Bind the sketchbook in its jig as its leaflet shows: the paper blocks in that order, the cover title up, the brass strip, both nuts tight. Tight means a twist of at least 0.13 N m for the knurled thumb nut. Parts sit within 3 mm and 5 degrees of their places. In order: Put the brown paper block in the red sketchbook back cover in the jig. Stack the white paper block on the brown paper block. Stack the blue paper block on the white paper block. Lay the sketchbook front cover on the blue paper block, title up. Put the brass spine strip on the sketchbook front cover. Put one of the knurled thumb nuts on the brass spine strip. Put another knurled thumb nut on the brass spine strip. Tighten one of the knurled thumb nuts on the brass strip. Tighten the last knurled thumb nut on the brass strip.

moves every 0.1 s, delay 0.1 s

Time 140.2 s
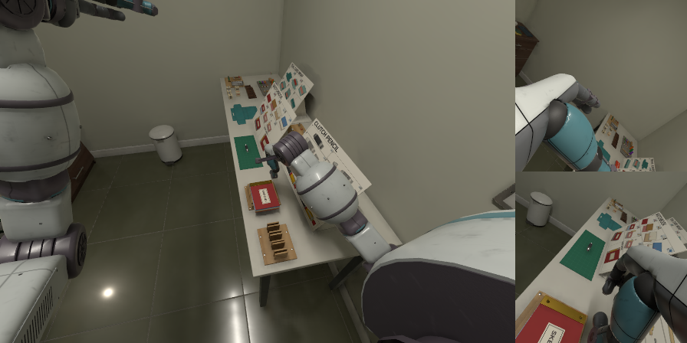C545 R516642396499600505484494599018t524531634i525585635m509554592e594641295 L429513387558530575580495440119t521514652i530370654m506370654e391599288 E478546

R542465493499504499500
R544468493501503500500
R546471493503502500500
R548474493505501500500
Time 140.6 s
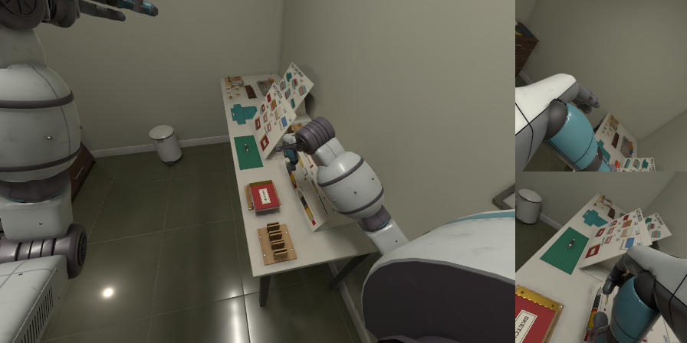C545 R531630393499600506488494599018t524531634i525585635m509554592e602638294 L429513387558530575580495440119t521514652i530370654m506370654e392600288 E478546

R549475493506501500500
R550476493506501500500
R550476494506501500500
R549477494507501500500
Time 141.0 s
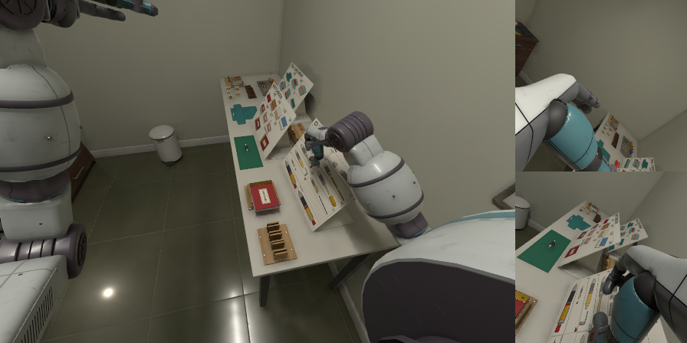C545 R554619391499599516489484598018t524531634i525585635m509554592e618633283 L429513387558530575580495440119t521514652i530370654m506370654e391600288 E478546

R549477494507501500500
R550478494507501500500
R551482495509501500500
R552487496510501500500
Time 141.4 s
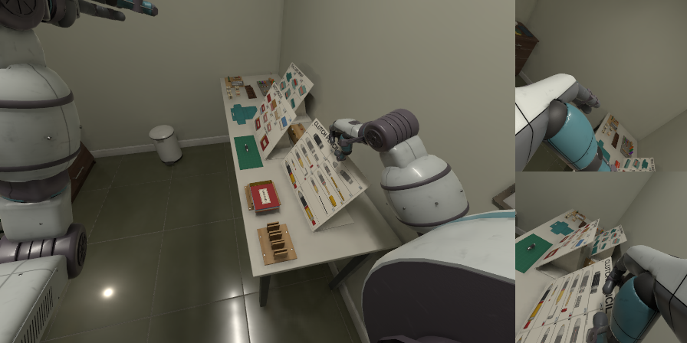C545 R571611389498597525490475596018t524531634i525585635m509554592e625631274 L429513387558530575580495440119t521514652i530370654m506370654e391600288 E478546

R551496497512502500500
R550503498513502500500
R544517497514503500500
R538528497514503500500e475522445
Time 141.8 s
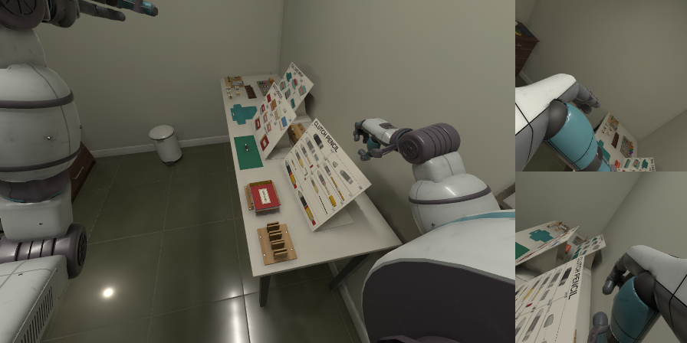C545 R591609389498591541492459591018t524531634i525585635m509554592e627633257 L429513387558530575580495440119t521514652i530370654m506370654e391600288 E478546

R530540495513503500500e470521446
R524546495510502500500e472516453
R518548494506502499500
R515546494
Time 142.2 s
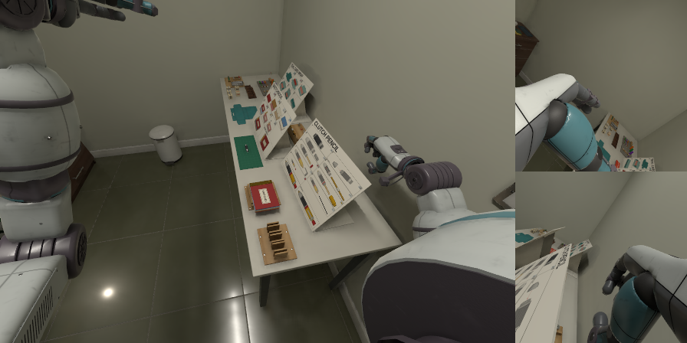C545 R603624389499584554495446584018t524531634i525585635m509554592e618640237 L429513387558530575580495440119t521514652i530370654m506370654e391600289 E478546

R514545493499502499500
R513544494
R512542495497501500500
R512541495496501500500
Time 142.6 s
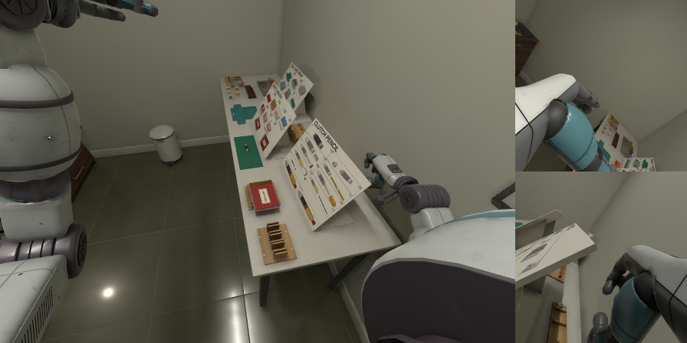C545 R609642386501584554496446584018t524531634i525585635m509554592e613642226 L429513388558530575580495440119t521514652i530370654m506370654e391600288 E478546

R511538497495502500500
R509537500493502500500
R508533503492501500500
R507531505491501500500
